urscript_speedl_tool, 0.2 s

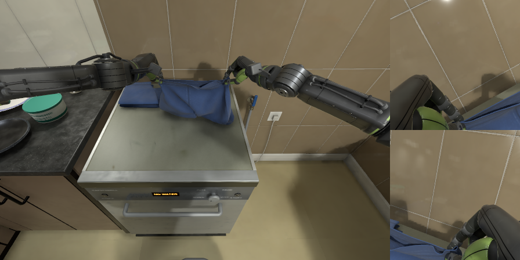R 111 315 549, -55 74 38, -6 -49 87, 0, tips 14 38 123, 17 52 124, 7 45 63, -10 43 56, -22 42 51. L -121 311 551, 28 84 46, -6 50 -87, 0, tips 15 -38 125, 17 -50 125, 6 -45 63, -10 -43 56, -22 -42 51. Base. Head 0 46. Camera 529, 0 72 69, 100 0 0

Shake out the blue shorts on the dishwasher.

speedl(in_tool([0.000, -0.117, 0.028, 0.11, -0.10, 0.04]), a=5) # right
rq_move(255) # right
set_thumb([0.000, 0.000, 0.000]) # right
set_index([0.000, 0.000, 0.000]) # right
set_middle([0.000, 0.000, 0.000]) # right
set_ring([0.000, 0.000, 0.000]) # right
set_little([0.000, 0.000, 0.000]) # right
speedl(in_tool([-0.005, 0.118, 0.026, -0.10, -0.03, -0.01]), a=5) # left
rq_move(255) # left
set_thumb([0.000, 0.000, 0.000]) # left
set_index([0.000, 0.000, 0.000]) # left
set_middle([0.000, 0.000, 0.000]) # left
set_ring([0.000, 0.000, 0.000]) # left
set_little([0.000, 0.000, 0.000]) # left
set_base([0.000, 0.000, 0.00])
set_head([0.00, 0.00])
